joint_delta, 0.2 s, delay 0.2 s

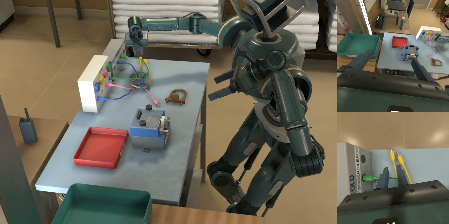R joints 43 72 -34 77 -128 100 97, 415 -630 78, -9 -37 -92, -97 23 0, 22. L joints 62 73 8 140 -78 95 32, 315 252 402, 78 -35 -51, -47 -88 -12, 110. Torso joints 384. Base. Camera 718 1364 1189, -17 -78 -60, -97 25 -4

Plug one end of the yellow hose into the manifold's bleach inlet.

R456492489471499432499500 B500500500
